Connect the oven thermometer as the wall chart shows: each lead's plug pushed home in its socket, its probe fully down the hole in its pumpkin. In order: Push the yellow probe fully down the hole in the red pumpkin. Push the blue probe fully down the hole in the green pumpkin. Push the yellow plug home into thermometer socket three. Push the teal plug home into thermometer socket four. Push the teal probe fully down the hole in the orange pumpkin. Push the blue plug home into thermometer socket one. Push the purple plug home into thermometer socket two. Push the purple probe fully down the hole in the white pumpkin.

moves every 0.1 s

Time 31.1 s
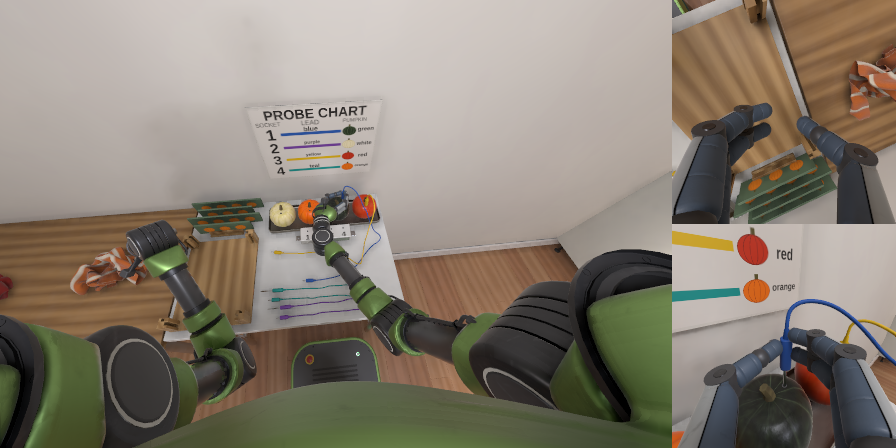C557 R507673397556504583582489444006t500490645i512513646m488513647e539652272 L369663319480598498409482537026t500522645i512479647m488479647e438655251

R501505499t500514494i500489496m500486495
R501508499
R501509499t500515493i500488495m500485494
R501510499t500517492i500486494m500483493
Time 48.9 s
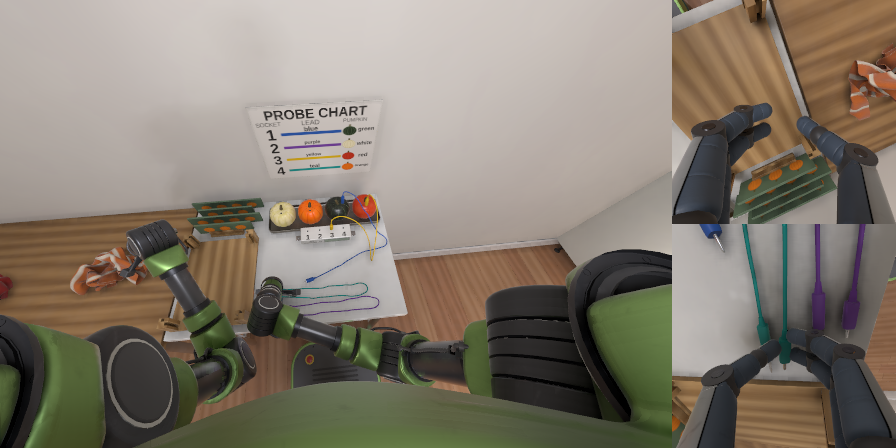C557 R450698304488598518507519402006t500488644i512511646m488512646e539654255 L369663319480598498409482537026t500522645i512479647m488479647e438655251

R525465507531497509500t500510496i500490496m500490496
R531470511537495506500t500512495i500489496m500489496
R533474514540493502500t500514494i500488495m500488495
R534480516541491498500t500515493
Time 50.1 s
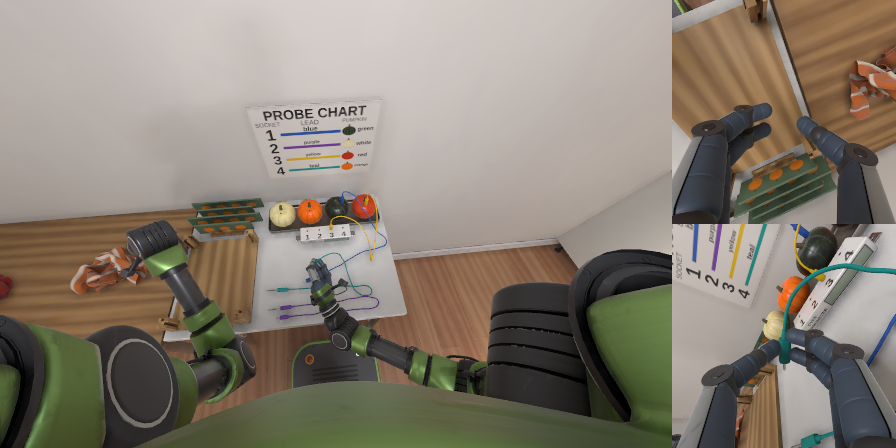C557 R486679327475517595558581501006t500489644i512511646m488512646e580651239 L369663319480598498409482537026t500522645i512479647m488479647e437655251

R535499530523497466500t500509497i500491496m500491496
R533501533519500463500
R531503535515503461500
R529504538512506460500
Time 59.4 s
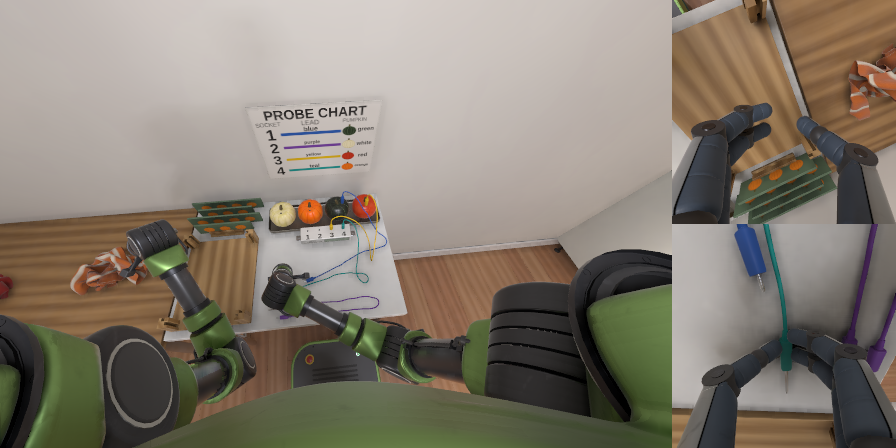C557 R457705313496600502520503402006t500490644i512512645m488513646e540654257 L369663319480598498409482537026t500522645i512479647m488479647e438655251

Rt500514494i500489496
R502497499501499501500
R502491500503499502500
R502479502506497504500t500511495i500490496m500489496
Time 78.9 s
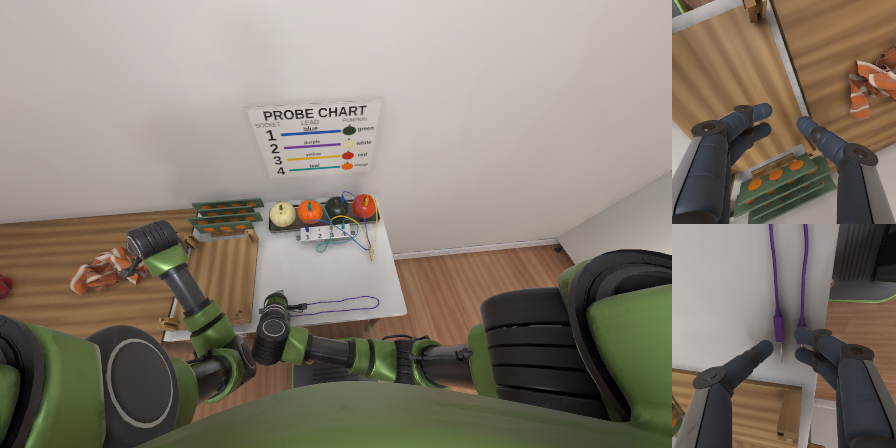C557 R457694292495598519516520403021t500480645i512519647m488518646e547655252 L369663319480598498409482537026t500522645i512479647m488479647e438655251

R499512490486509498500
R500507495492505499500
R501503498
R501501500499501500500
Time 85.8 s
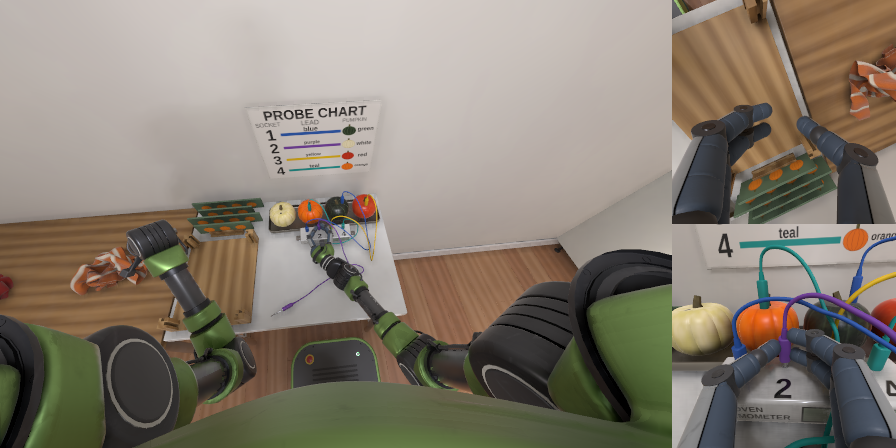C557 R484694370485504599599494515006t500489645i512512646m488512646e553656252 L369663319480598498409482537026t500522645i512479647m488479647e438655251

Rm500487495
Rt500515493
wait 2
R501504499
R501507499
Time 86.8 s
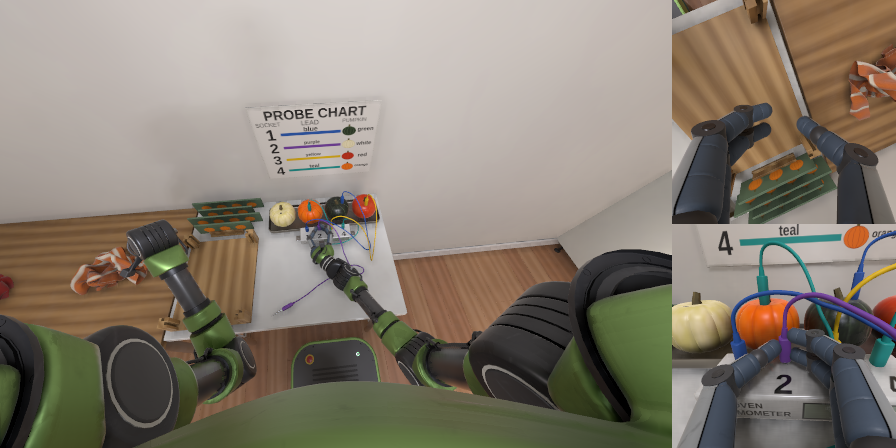C557 R484695371485503599599494515006t500489644i512512646m488512647e553656254 L369663319480598498409482537026t500522645i512479647m488479647e437655252

hold
hold
hold
hold
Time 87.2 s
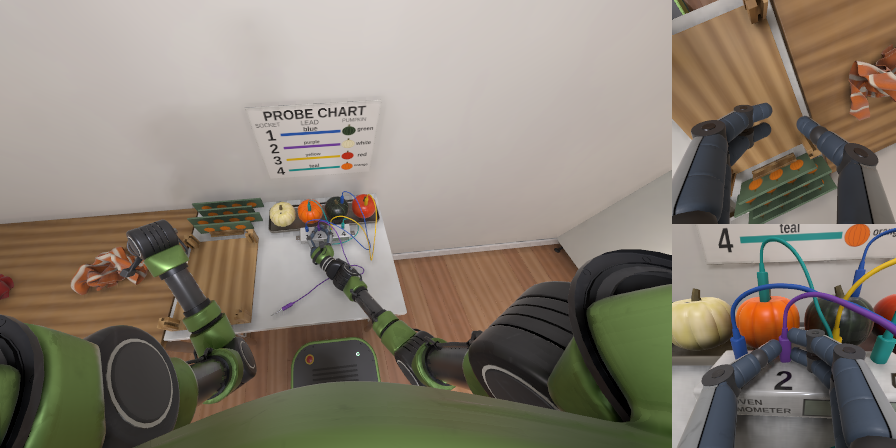C557 R484696371485503599599493515006t500489644i512512646m488513647e552656254 L369663319480598498409482537026t500522645i512479647m488479647e437655252

R501504499
R501500499
R501499499t500509496i500491496m500491496
R500498499t500499500i500500499m500499499
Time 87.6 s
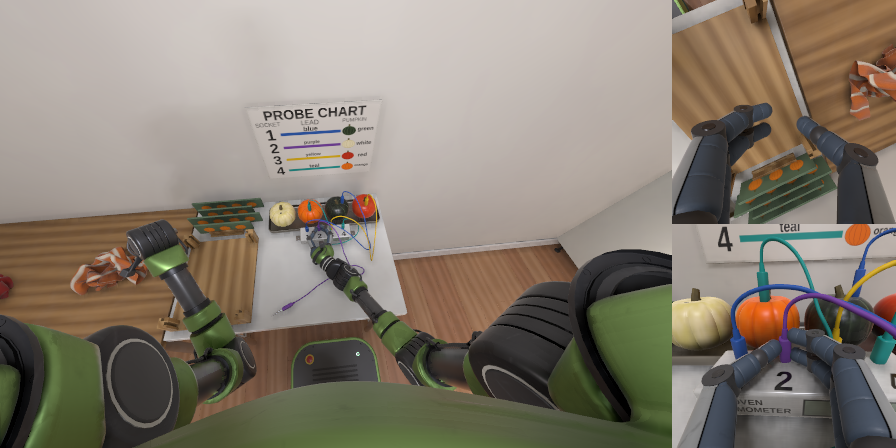C557 R484696370485504599599493515006t500489644i512512646m488513647e553656253 L369663319480598498409482537026t500522645i512479647m488479647e437655251

Rt500493501i500505500m500505500
R500499498t500493501m500504500
R502497493t500491501i500507501m500506500
R503496485t500495501i500505501m500505500
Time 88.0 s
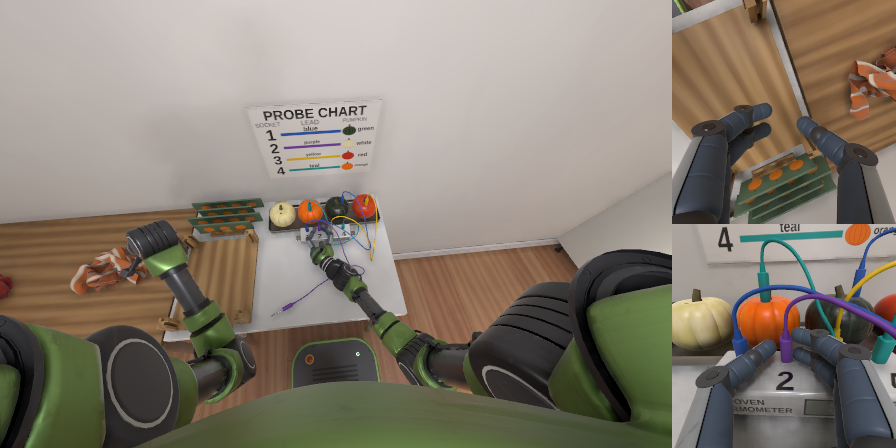C557 R484696369485504599599494515018t500482645i512517646m488517647e553656252 L369663319480598498409482537026t500522645i512479647m488479647e438655251

R505491472500499501500t500498500i500503500m500505500
R506487459500499504500m500501500
R505481447498497513500
R502476439496496523500m500498500
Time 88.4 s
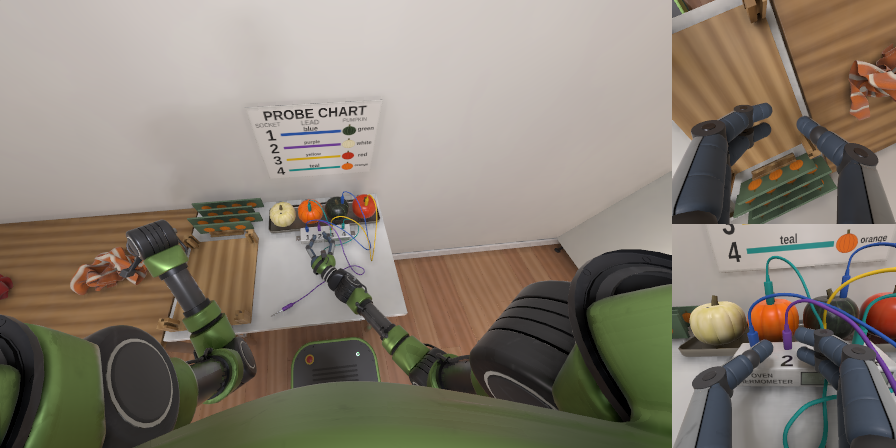C557 R485692356484505599599500517023t500480645i512520646m488520647e561655242 L369663319480598498409482537026t500522645i512479647m488479647e438655251

R497475438494496531500
R492477442492497534500i500499500m500499500
R489481448489499534500
R486484453486500532500
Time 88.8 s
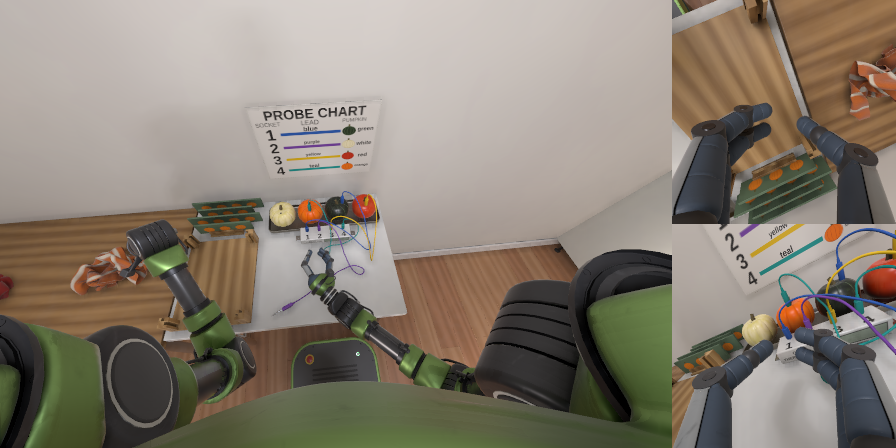C557 R482683335477507597590540519022t500480645i512519646m488519647e573652236 L369663319480598498409482537026t500522645i512479647m488479647e437655251

R485488458482502530500
R484490461479504528500
R483493463475507525500
R482495465471508521500
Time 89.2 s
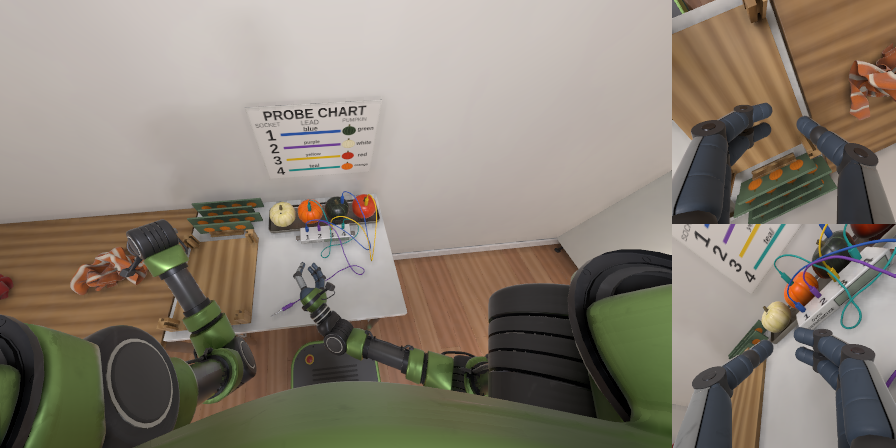C557 R476679321476522595570572501022t500480645i512519646m488519647e579652242 L369663319480598498409482537026t500522645i512479647m488479647e437655251

R482498468467509517500
R482500470464510514500
R482503473462510511500
R483505475461510507500
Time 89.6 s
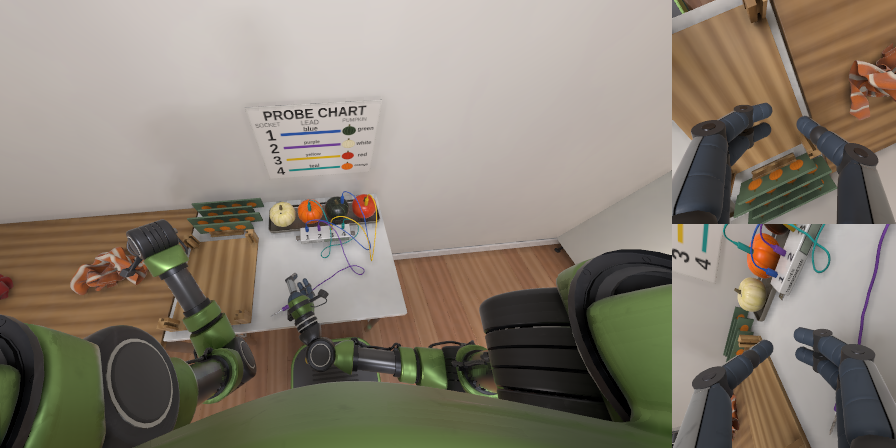C557 R470679311479551584554577466022t500480645i512519646m488519647e575653248 L369663319480598498409482537026t500522645i512479647m488479647e437655251

R484508478460508504500
R484511480460507501500
R485517482460505498500
R486522484460503495500
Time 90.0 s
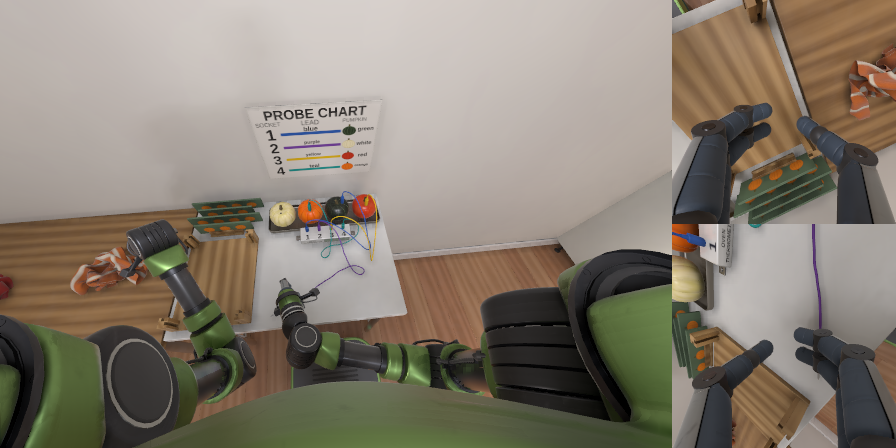C557 R464685302485587546545548425022t500480645i512519646m488519647e565655249 L369663319480598498409482537026t500522645i512479647m488479647e438655251

R488526488464500494500
R491528492469499493500
R495526495477499493500
R498521497484500494500
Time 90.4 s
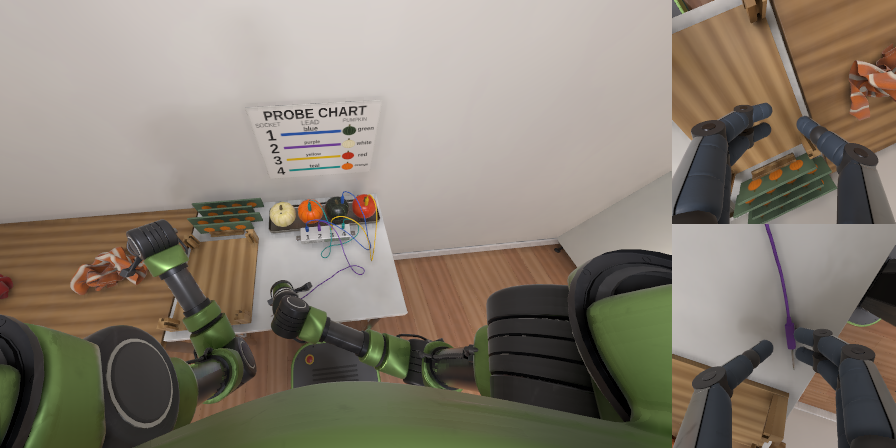C557 R460695298493599508547511413022t500480645i512519646m488519647e554656251 L369663319480598498409482537026t500522645i512479647m488479647e438655251

R500512498
R501505499497500499500
hold
R501500499
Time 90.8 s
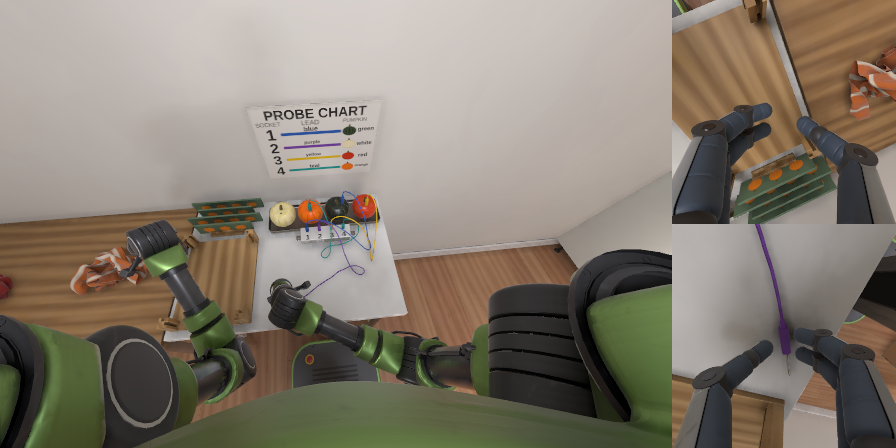C557 R460698298496600501548503412022t500480645i512519646m488519647e551655252 L369663319480598498409482537026t500522645i512479647m488479647e438655251

hold
hold
R501505500500498500500
R501511500499497500500
R501517500
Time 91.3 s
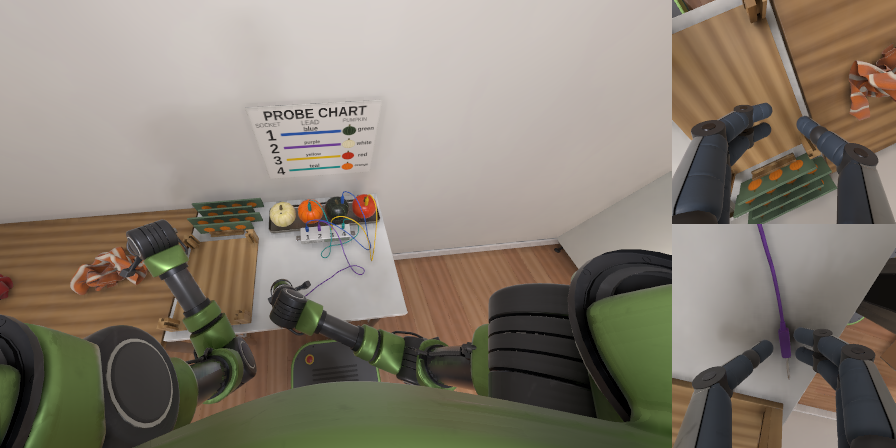C557 R460701298496600500550502413022t500480645i512519646m488519647e551655252 L369663319480598498409482537026t500522645i512479647m488479647e438655251

R501518500t500504500i500496500m500496500
R501514499m500495500
R501509499t500504500i500496500m500495500
R501504499t500504500i500496500m500495500
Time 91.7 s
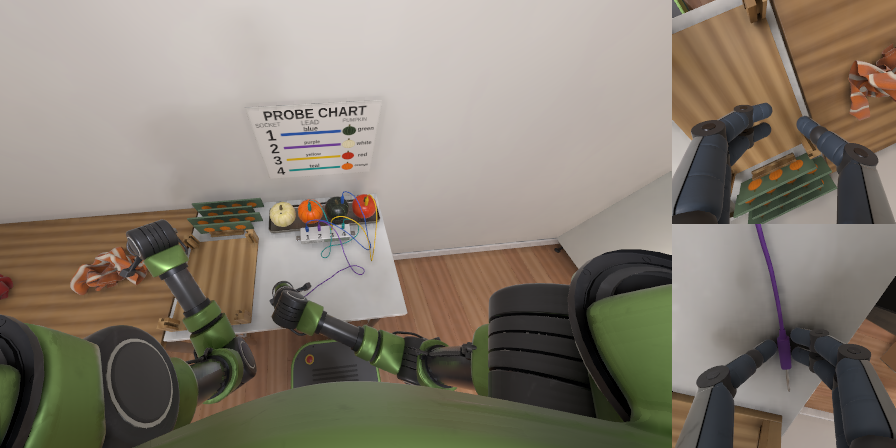C557 R460705298496600500550502413014t500484645i512515646m488514647e552656252 L369663319480598498409482537026t500522645i512479647m488479647e438655251

Rt500504500i500496500m500495500
Rt500504500m500495500
Rt500499500i500496501m500499500
Ri500496501
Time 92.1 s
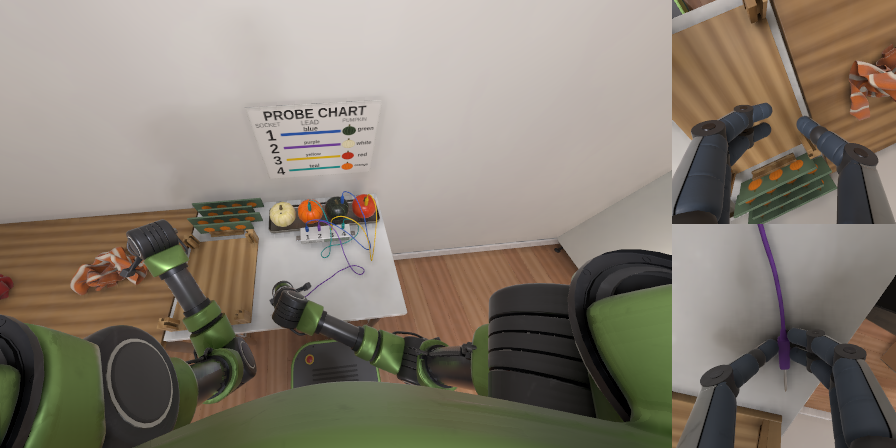C557 R460705298496600500550502413010t500485646i512512646m488512647e551656252 L369663319480598498409482537026t500522645i512479647m488479647e438655251

Rt500501499i500501500m500498499
Rt500509497i500498499m500494498
Rt500516494i500494497m500489496
Rt500518492i500489496m500486495
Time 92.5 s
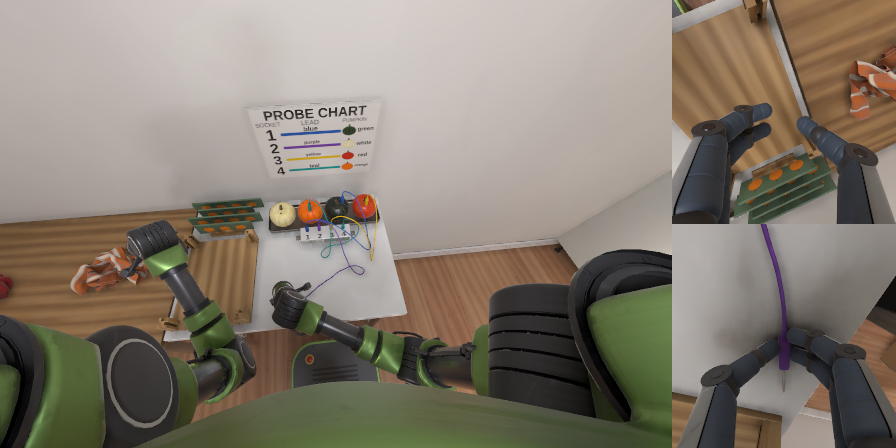C557 R460705298496600500550502413006t500488645i512512646m488512646e551656252 L369663319480598498409482537026t500522645i512479647m488479647e438655251

Rm500486494
Rt500514493i500488495
R501498500502499501500t500515493
R501491500503498503500
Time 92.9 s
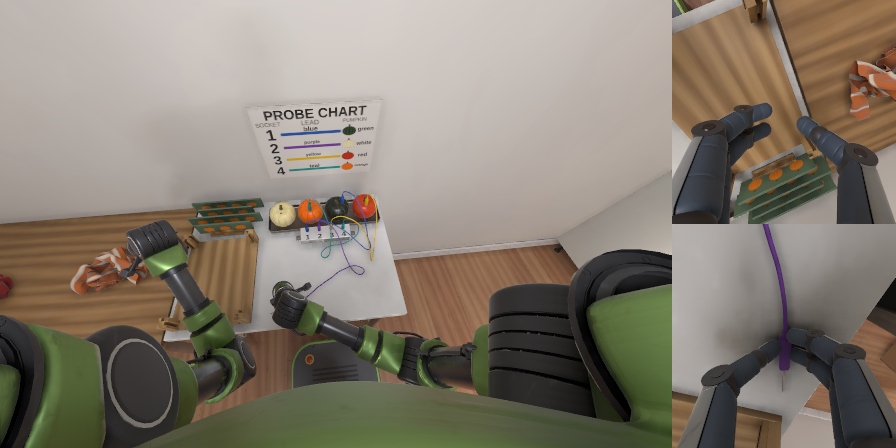C557 R460705298495600501551503414006t500489644i512511646m488512646e552655252 L369663319480598498409482537026t500522645i512479647m488479647e438655251

R500479501506498505500
R500466504509497507500
R498454512515495508500t500510496i500493497m500490496
R496447521521493507500
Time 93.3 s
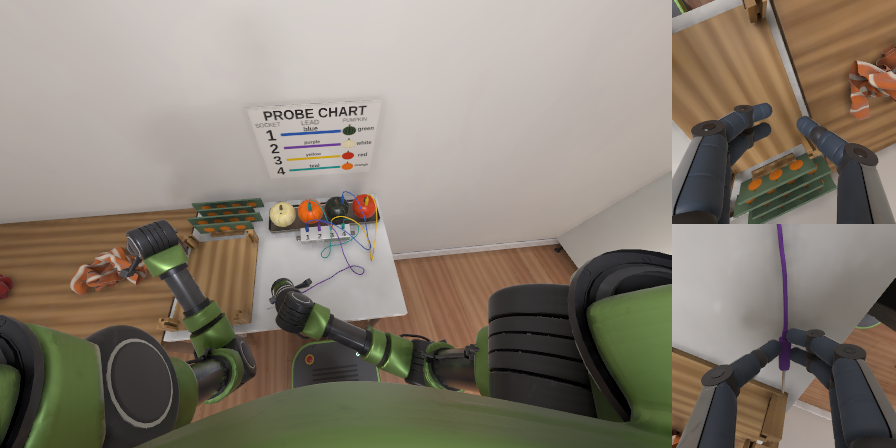C557 R459692302486598514554519418006t500489644i512512646m488512646e556656250 L369663319480598498409482537026t500522645i512479647m488479647e438655251

R492445532528491504500
R489448541533491499500t500512495i500491497m500489496
R487454549536491494500t500513494i500490496m500487495
R486461554537493489500t500515493i500488495m500486494
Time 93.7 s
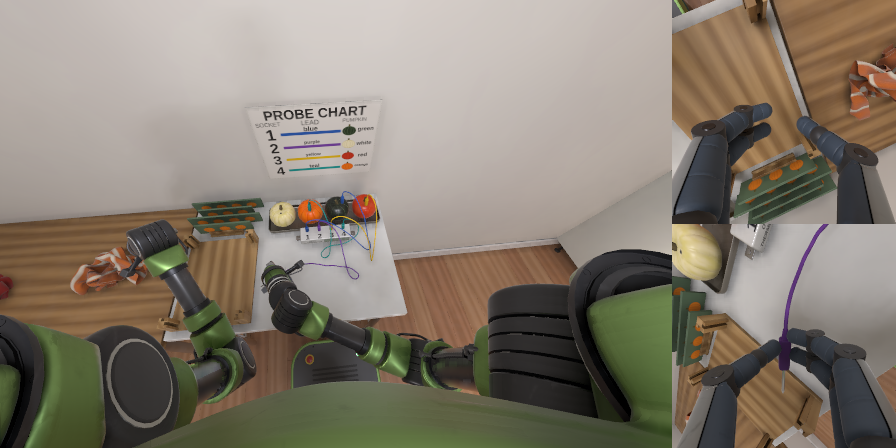C557 R455674318485585550563547438006t500489644i512512646m488512647e554656251 L369663319480598498409482537026t500522645i512479647m488479647e438655251

R485469557537494484500
R485474558536495480500
R485481558534496476500
R486485559532497474500
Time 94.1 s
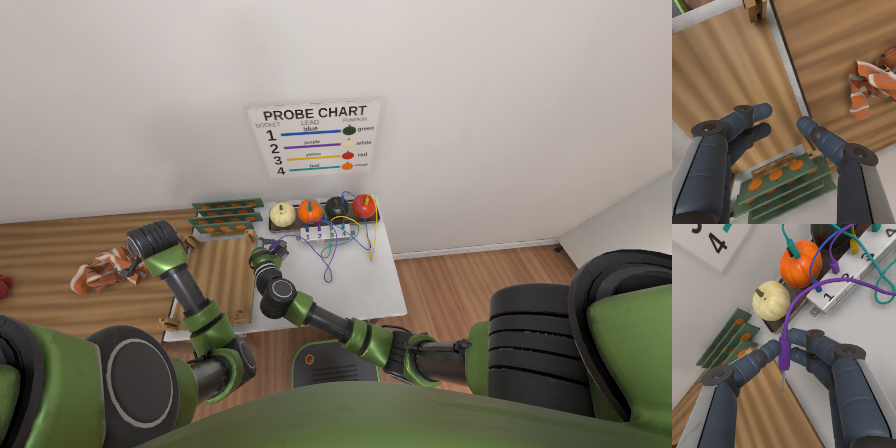C557 R450665340501558582580549464006t500489644i512511646m488512647e544655255 L369663319480598498409482537026t500522645i512479647m488479647e438655251

R487490559530497471500
R488494560527497469500
R489499562525497467500
R490503562522497466500
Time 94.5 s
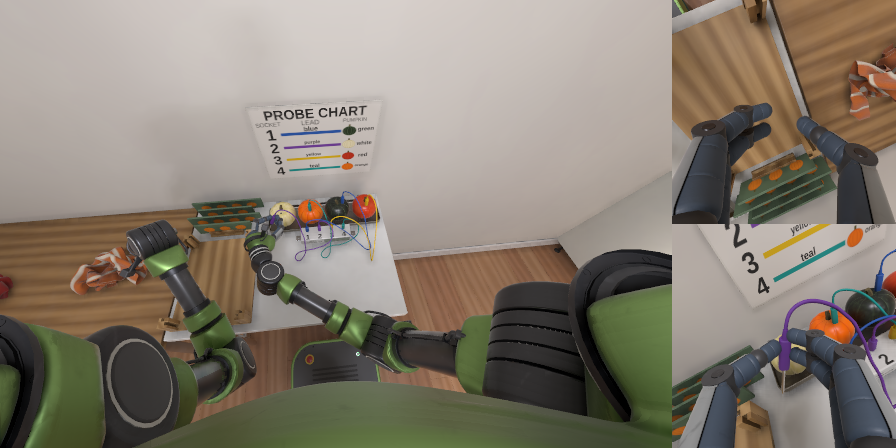C557 R446662360513528595594527479006t500489644i512511646m488512647e532652263 L369663319480598498409482537026t500522645i512479647m488479647e438655251

R493508559517497468500
R495511552512497472500
R499513539507498479500
R501512527503499486500
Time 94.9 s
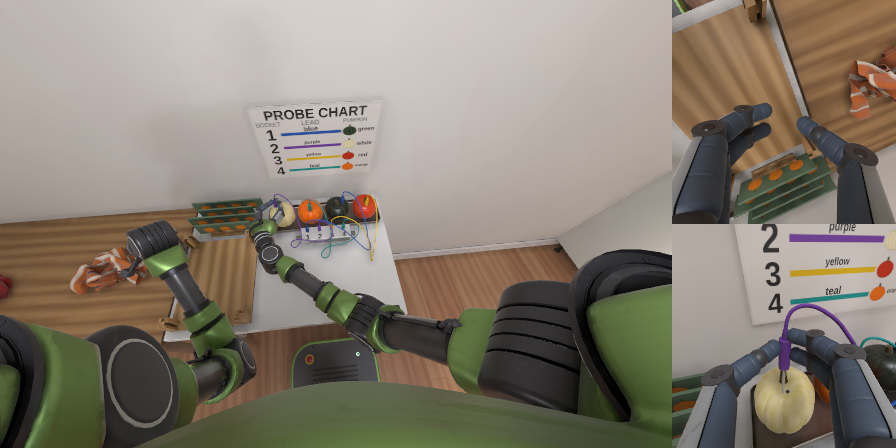C557 R444665381516505599598493484006t500489644i512511646m488512647e522647273 L369663319480598498409482537026t500522645i512479647m488479647e438655250

R502508514501500493500
R502503505t500510496i500493497m500490496
hold
hold
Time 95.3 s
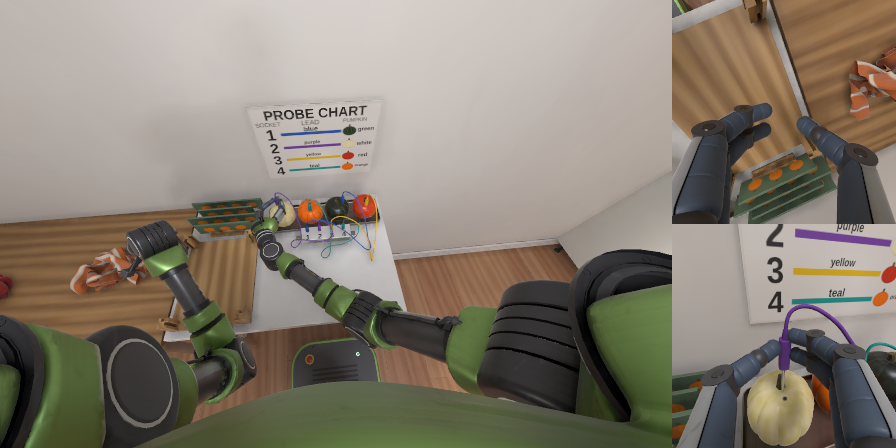C557 R444667383517504599598489484006t500489644i512512646m488512647e521645275 L369663319480598498409482537026t500522645i512479647m488479647e438655251

hold
R502501497
R503502496
R503503495
R503503497
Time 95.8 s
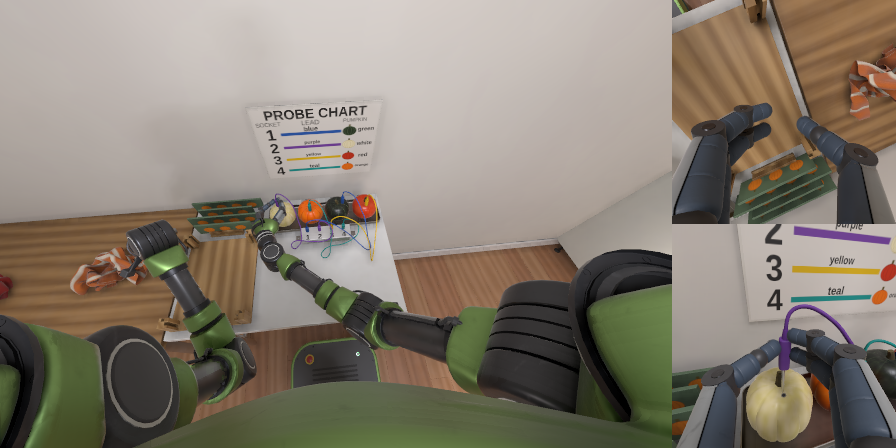C557 R444667383517504599598489484006t500489644i512512646m488512647e521646275 L369663319480598498409482537026t500522645i512479647m488479647e438655250

R502503499
R502503501
hold
R502501501
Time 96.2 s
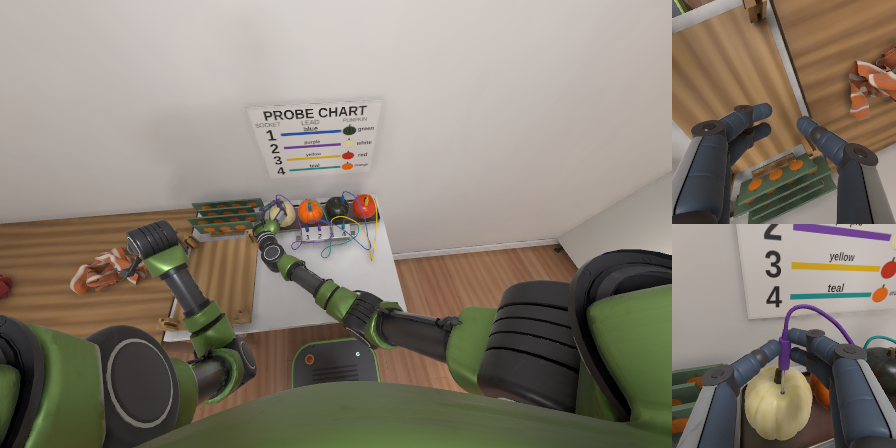C557 R445669383517504599598489484006t500489644i512512646m488512647e521646275 L369663319480598498409482537026t500522645i512479647m488479647e438655251

hold
R501501500
R501501500
R501502500
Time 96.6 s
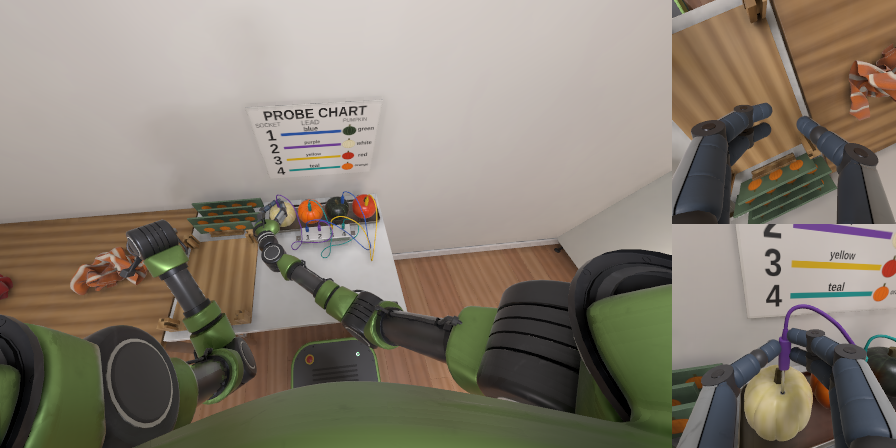C557 R445670383517504599598489484006t500489644i512512646m488512647e521646275 L369663319480598498409482537026t500522645i512479647m488479647e438655251

R501502499
R501503499
R501504498
R501506499
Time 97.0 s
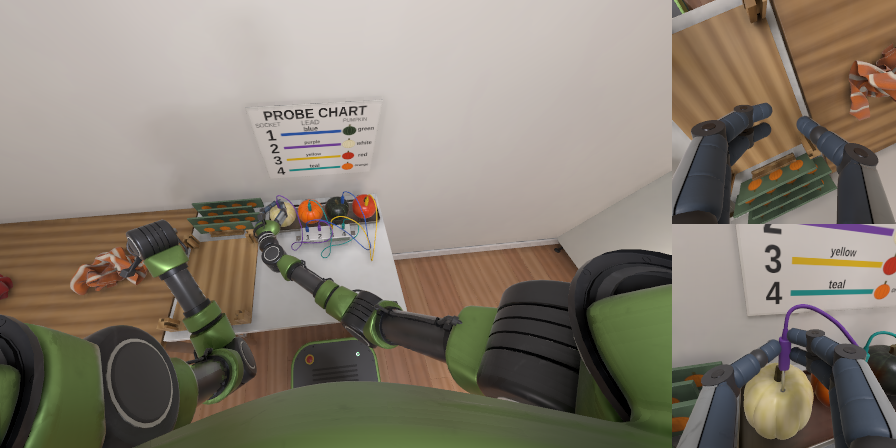C557 R445671383517504599598489484006t500489644i512512646m488512647e520645275 L369663319480598498409482537026t500522645i512479647m488479647e438655251

R501505499
R501504499
hold
hold
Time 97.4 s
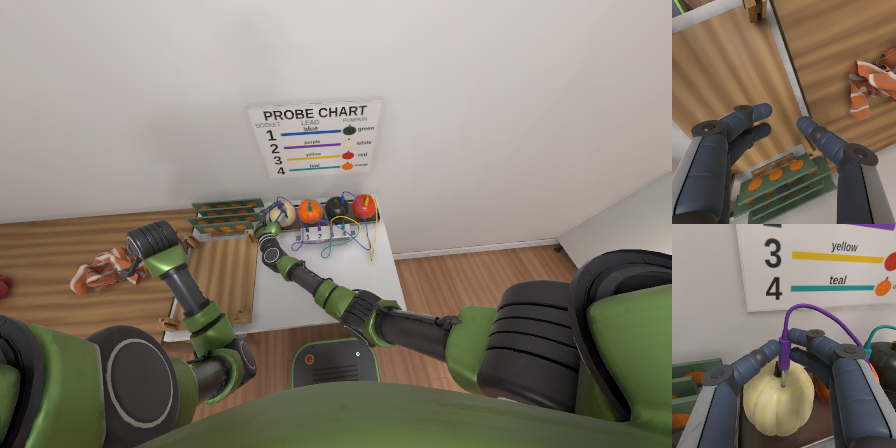C557 R445673383517504599598489484006t500489644i512512646m488512647e520645276 L369663319480598498409482537026t500522645i512479647m488479647e438655251

hold
R502502499t500511495i500491497m500489496
R502505499t500512494i500490496m500488495
R501507499t500513494
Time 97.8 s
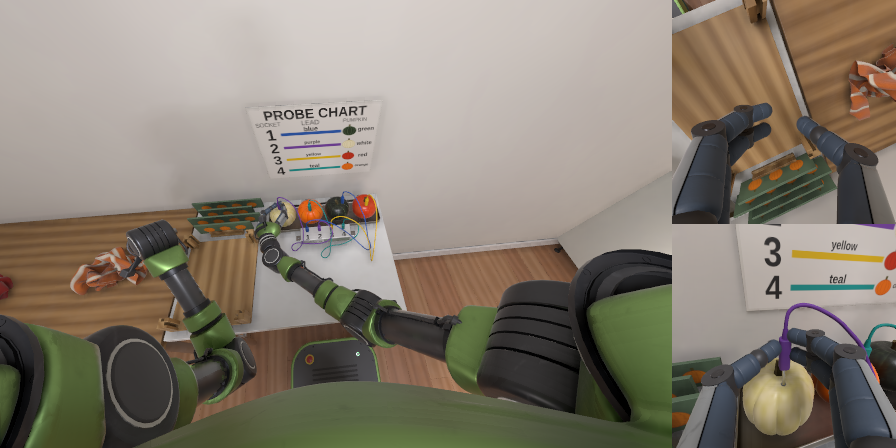C557 R445674383517503599598489484006t500489644i512512646m488512647e520645276 L369663319480598498409482537026t500522645i512479647m488479647e438655251

R501509499t500514493i500488495m500486494
R501510499t500516492i500486494m500484493
R502511500t500518491i500485493m500482492
R501510500m500483492
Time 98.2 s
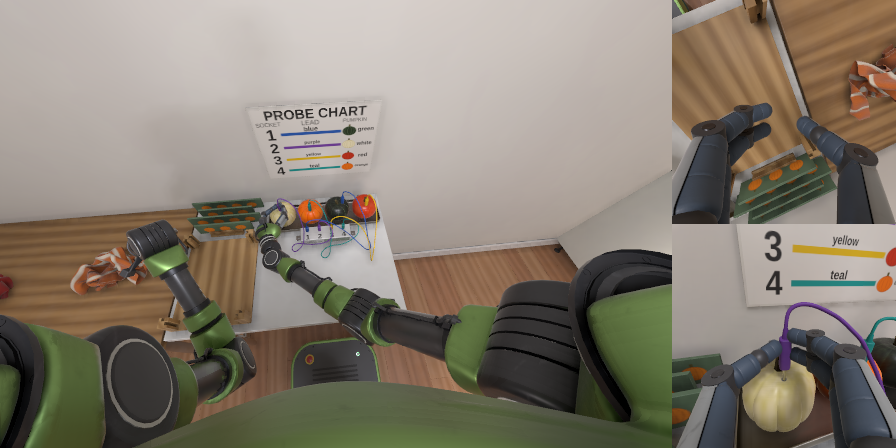C557 R444676383517503599598489484005t500490644i512512646m488512647e519644277 L369663319480598498409482537026t500522645i512479647m488479647e438655251

R502512499i500485494
R502514499
R503516499
R502515500
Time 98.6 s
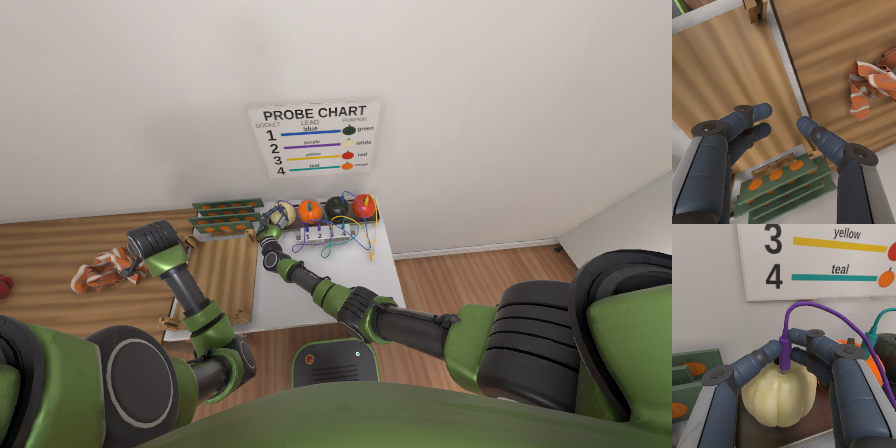C557 R444679384517503599598489484005t500490644i512512646m488512647e517643278 L369663319480598498409482537026t500522645i512479647m488479647e438655251

R502513500
R502512499
R503512499
hold
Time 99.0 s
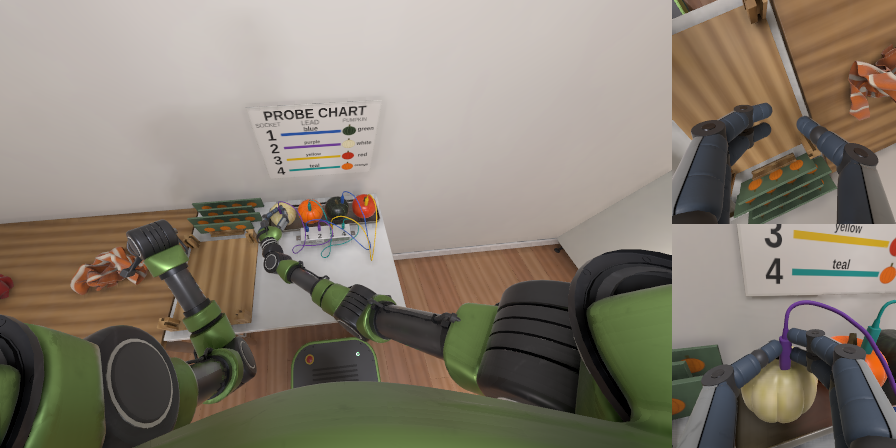C557 R444681384517502599598489484005t500490644i512512646m488512647e516642279 L369663319480598498409482537026t500522645i512479647m488479647e438655252

R503510499
hold
hold
R502504499
R502500499t500513494i500489496m500487495
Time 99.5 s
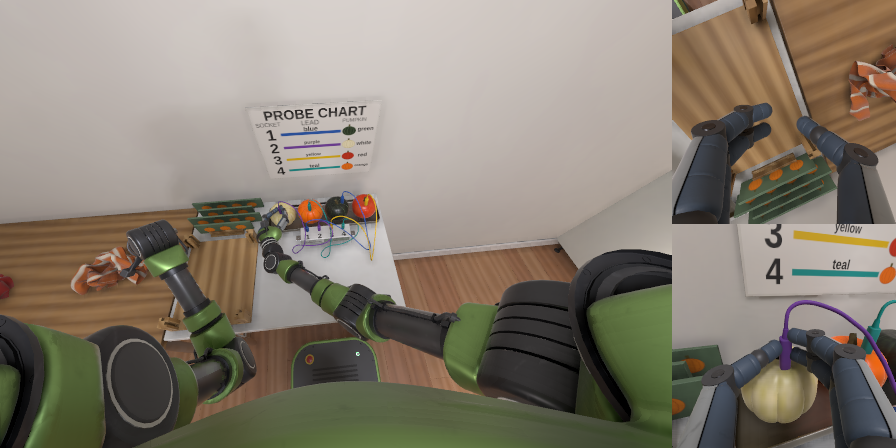C557 R444681384517502599598489484005t500490644i512512646m488512647e515642280 L369663319480598498409482537026t500522645i512479647m488479647e438655252

R501499498t500505498i500496498m500495498
R501499498t500499500i500501500m500501500
Rt500498500i500502500m500502500
R502498497t500499500i500501500m500500499
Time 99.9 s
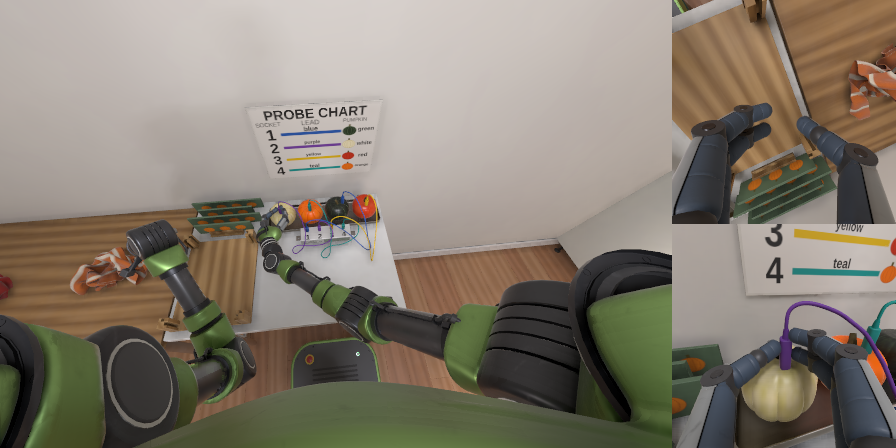C557 R444680383517503599598489484008t500488644i512513646m488514647e517643278 L369663319480598498409482537026t500522645i512479647m488479647e438655251

R501497493t500499500i500501500m500501500
R499496486t500493500i500506500m500507500
R497493473t500483501i500514500m500514500
R496490461t500485501
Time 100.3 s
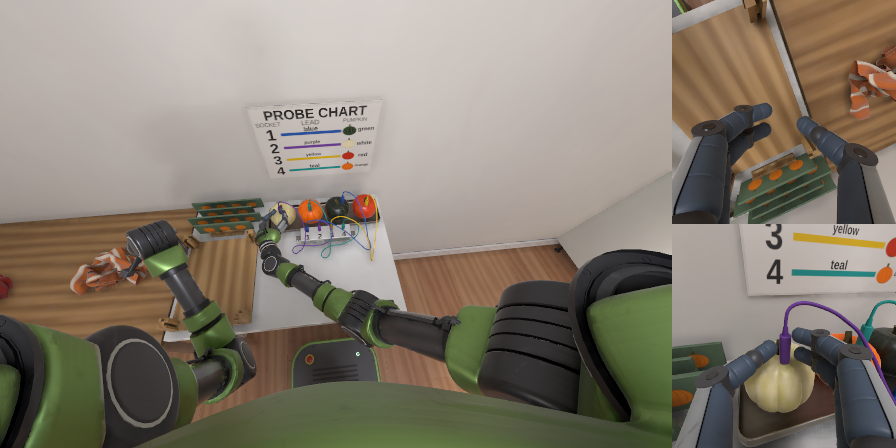C557 R444679378517504599598489484021t500481644i512519646m488520647e519645275 L369663319480598498409482537026t500522645i512479647m488479647e438655250

R497485448502500501500
R499483439
R503482434502501500500
R505481435501501499500
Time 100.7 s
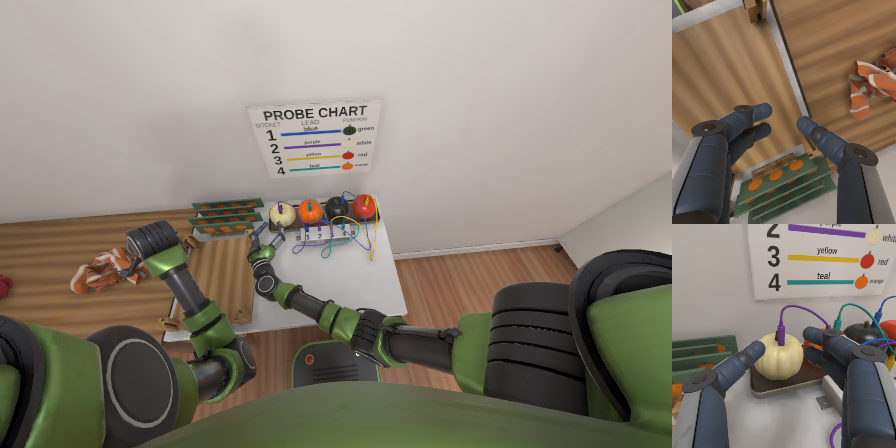C557 R442675361516503599598490484039t500472645i512528646m488528647e526650264 L369663319480598498409482537026t500522645i512479647m488479647e438655251

R507481441500501499500
R507482450499500499500
R506484463
R505488475499500500500
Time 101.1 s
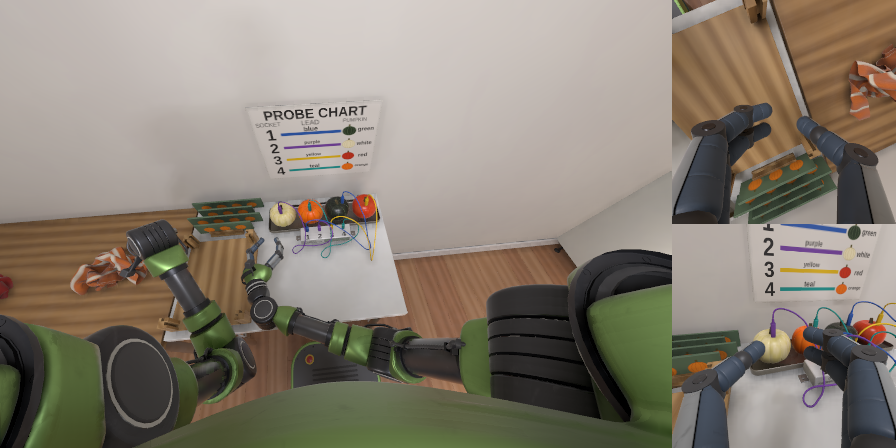C557 R444668339516503599598488484040t500471645i512528646m488528647e534653257 L369663319480598498409482537026t500522645i512479647m488479647e438655251

R503492487
R502496494
hold
R501499499
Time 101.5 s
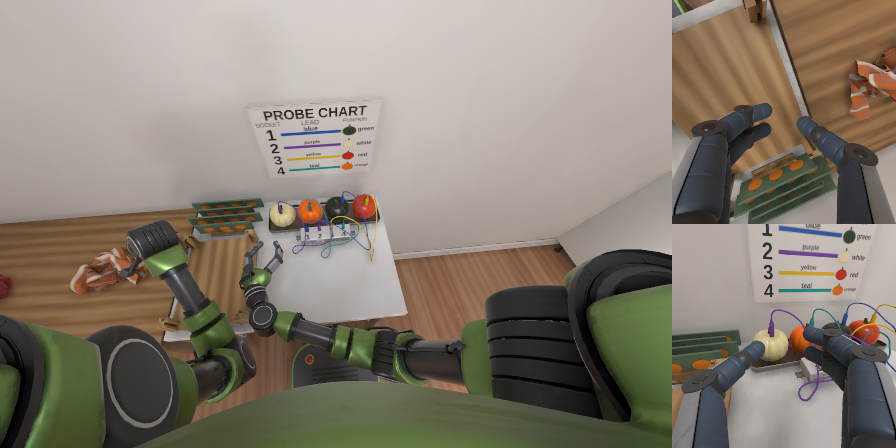C557 R445666336517504599598488484040t500471645i512528646m488528647e536654256 L369663319480598498409482537026t500522645i512479647m488479647e438655251

hold
hold
hold
hold
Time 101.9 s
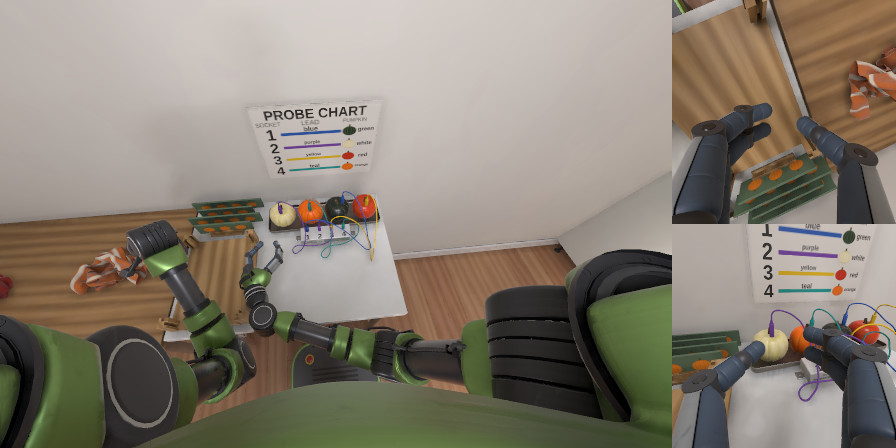C557 R445666336517504599598489484040t500471645i512528646m488528647e536653256 L369663319480598498409482537026t500522645i512479647m488479647e438655251

hold
hold
hold
hold
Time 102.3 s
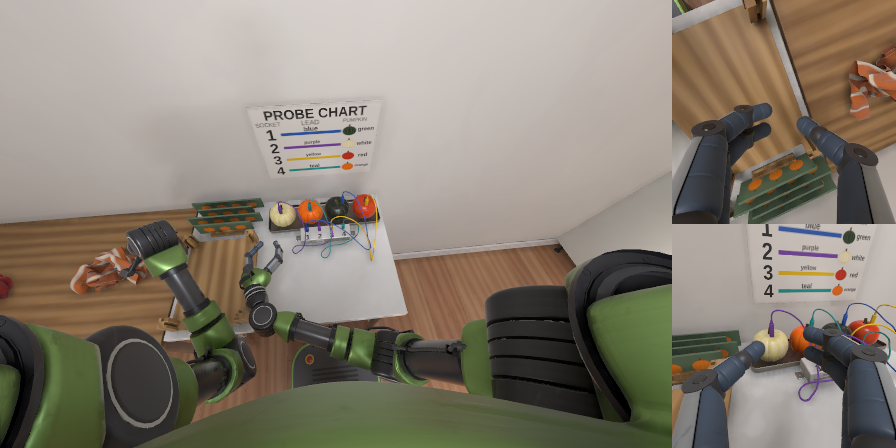C557 R445666336517504599598489484040t500471645i512528646m488528647e536653256 L369663319480598498409482537026t500522645i512479647m488479647e438655251

done
